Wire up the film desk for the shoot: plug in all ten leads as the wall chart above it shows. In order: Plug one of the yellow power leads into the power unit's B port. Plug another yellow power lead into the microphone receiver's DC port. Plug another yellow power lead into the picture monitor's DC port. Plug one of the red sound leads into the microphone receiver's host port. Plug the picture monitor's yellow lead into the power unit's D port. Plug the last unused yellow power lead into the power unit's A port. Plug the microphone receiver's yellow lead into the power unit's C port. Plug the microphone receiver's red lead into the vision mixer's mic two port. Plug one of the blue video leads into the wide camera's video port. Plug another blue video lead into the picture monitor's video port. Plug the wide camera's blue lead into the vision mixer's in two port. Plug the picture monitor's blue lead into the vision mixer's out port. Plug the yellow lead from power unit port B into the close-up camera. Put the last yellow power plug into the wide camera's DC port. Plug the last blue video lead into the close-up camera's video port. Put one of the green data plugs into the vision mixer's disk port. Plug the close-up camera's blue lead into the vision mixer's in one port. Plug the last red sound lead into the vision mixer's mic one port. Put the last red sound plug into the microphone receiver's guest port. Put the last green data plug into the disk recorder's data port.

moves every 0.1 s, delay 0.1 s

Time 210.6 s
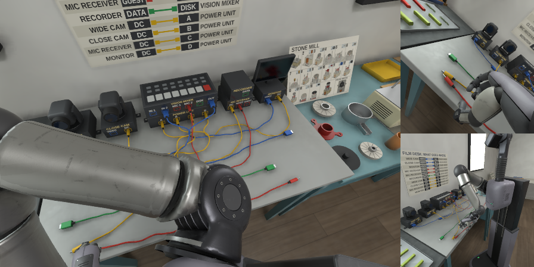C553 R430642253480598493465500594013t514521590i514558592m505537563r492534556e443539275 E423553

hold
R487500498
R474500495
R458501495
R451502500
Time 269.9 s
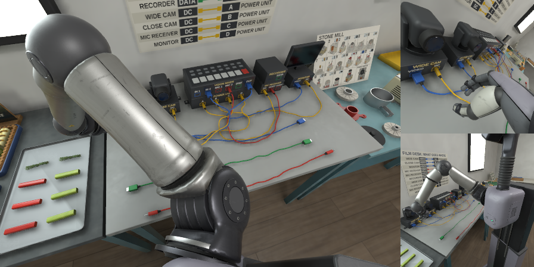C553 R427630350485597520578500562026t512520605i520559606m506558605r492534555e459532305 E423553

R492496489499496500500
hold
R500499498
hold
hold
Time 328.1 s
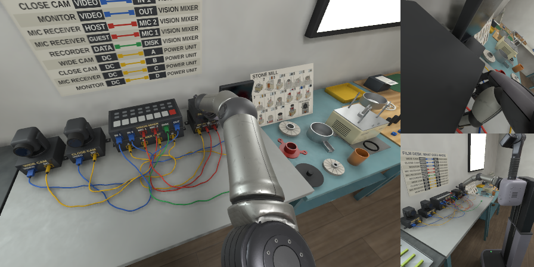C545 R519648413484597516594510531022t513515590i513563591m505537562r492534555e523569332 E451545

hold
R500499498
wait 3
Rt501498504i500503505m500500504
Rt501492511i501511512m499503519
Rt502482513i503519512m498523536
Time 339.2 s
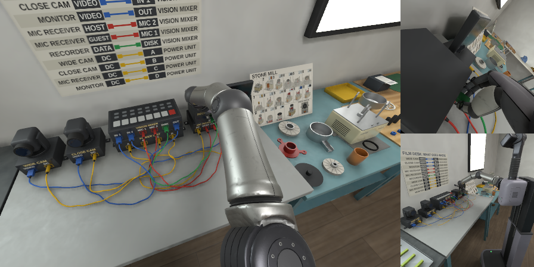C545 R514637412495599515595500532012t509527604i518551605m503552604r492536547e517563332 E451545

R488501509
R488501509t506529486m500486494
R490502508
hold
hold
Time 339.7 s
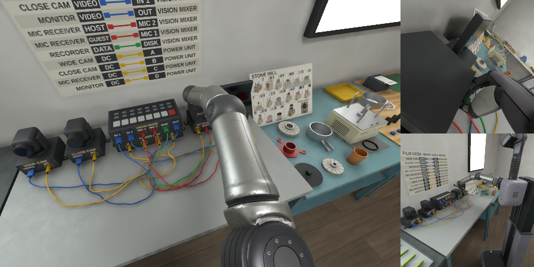C545 R512638414495599515595500532012t509529603i517553605m504553605r492536547e514567333 E451545

hold
R490501505
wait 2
R497500502500499500500t504515495i500491497m500492497
R503499499t500499500i500499500m500499500
R504499498t500498500i500501500m500501500
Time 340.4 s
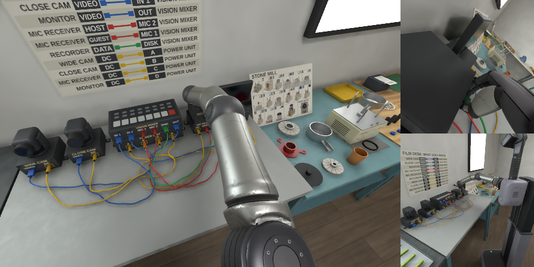C545 R513637414496599515595499532013t509528603i516554605m504554605r492536547e515566333 E451545

R504497495t500498500i500502500m500502500
R506486486500501500500t500498500i500504500m500504500
R509472474t501495500i500505500m500505500r500499502e521460491
R514462459500503500500t503494501i502503500m501503500r500499504e532445483
R518459446500505500500t504494501i503503500m501503500r500498505e539441476
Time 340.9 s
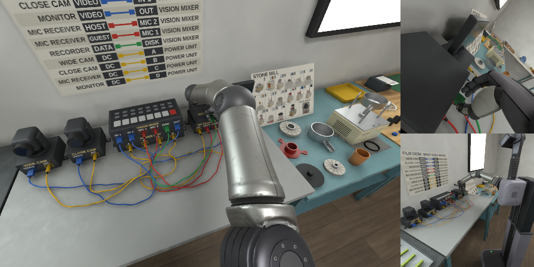C545 R516632408496599515595499531023t509523603i517558605m504558605r492535548e523553329 E451545

R519457439499508500500t503489501i502509500m501509500r500499505e540445471
R519458438498511500500i501509500r500499505e536452467
R517462445498511500500r500500503e528461469
R514469455498511500500i501502500r500500502
R509480471
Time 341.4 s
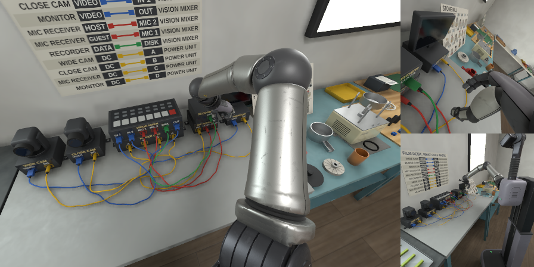C545 R523617387496599515598500522043t512512605i519567605m505567605r492533555e535536319 E451545

hold
hold
hold
hold
hold
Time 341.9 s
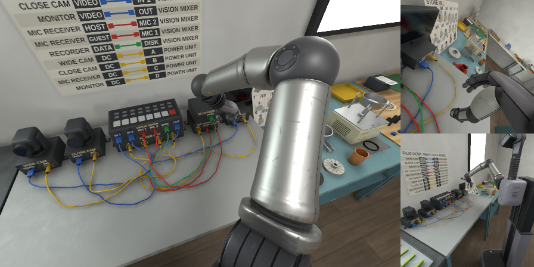C545 R525612380497599514599500515044t512511605i520568605m505568605r492534555e538532314 E451545

hold
hold
hold
hold
hold
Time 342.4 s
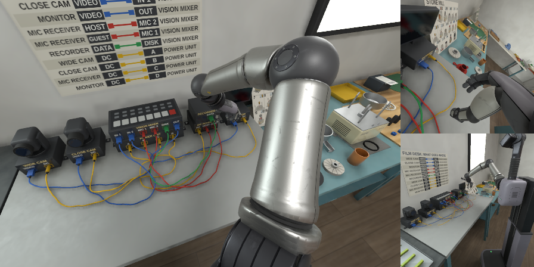C545 R525612380497599514599500515044t512511605i520568605m505568605r492534555e538532315 E451545

hold
hold
hold
hold
hold
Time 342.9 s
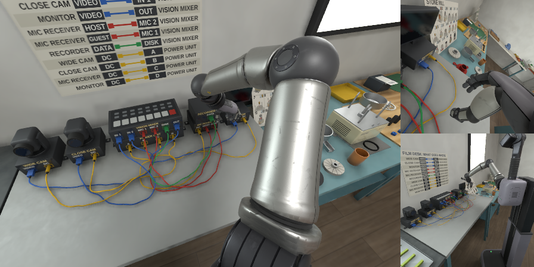C545 R525612380497599514599500515044t512511605i520568605m505568605r492534555e538532315 E451545

done
